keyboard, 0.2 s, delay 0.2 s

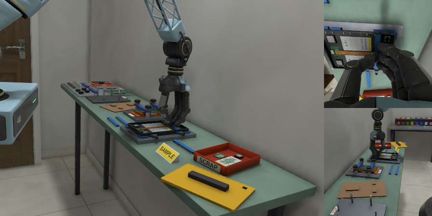R 60 307 1093, 0 100 0, 87 0 49, 0, tips 0 -8 175, 30 7 177, 0 9 178, -30 7 177. Camera 360, 2 23 97, 100 -8 0

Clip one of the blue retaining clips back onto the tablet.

> d2 r8 s7 thumb 0 -27 13 index 0 16 6 middle 0 16 6 ring 0 17 6
